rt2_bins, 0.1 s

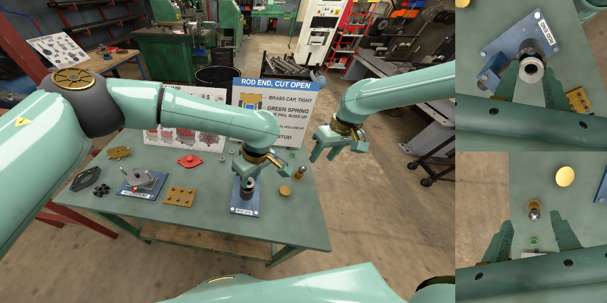R 406 -367 185, -1 0 -100, 0 100 0, 52. L 372 -116 156, 0 1 -100, -45 89 0, 34. Base. Camera 127 -12 568, 67 -10 -73, -14 -99 0

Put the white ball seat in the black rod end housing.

0 137 128 113 128 128 128 145 128 128 128 128 128 128 204 128 128 128
